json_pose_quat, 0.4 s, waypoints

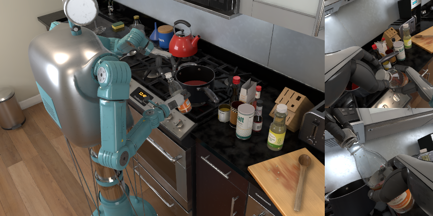R 395 -132 1126, 74 61 -28, 67 -62 41, 38, tips 15 19 123, 21 73 124, 4 71 125. L 358 -102 1240, -4 -34 -94, -96 28 -6, 25, tips 16 -24 124, 21 -64 125, 5 -63 125. Camera -377 -1111 1993, 45 66 -60, 79 -60 -7
{"right": {"position": [0.395, -0.132, 1.126], "rotation": [0.072, -0.676, -0.429, -0.595], "gripper": 0.038, "thumb": [0.015, 0.019, 0.123], "index": [0.021, 0.073, 0.124], "middle": [0.004, 0.071, 0.125]}, "left": {"position": [0.358, -0.102, 1.240], "rotation": [0.118, 0.587, -0.791, 0.129], "gripper": 0.025, "thumb": [0.016, -0.024, 0.124], "index": [0.021, -0.064, 0.125], "middle": [0.005, -0.063, 0.125]}}

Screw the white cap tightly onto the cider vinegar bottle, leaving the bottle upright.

{"right": {"rotation": [0.072, -0.677, -0.430, -0.593], "gripper": 0.023, "thumb": [0.017, 0.039, 0.120], "index": [0.020, 0.062, 0.123], "middle": [0.004, 0.062, 0.123]}, "left": {"position": [0.356, -0.103, 1.236], "rotation": [0.062, 0.596, -0.774, 0.203], "gripper": 0.010, "thumb": [0.018, -0.053, 0.115], "index": [0.020, -0.048, 0.120], "middle": [0.005, -0.051, 0.120]}}
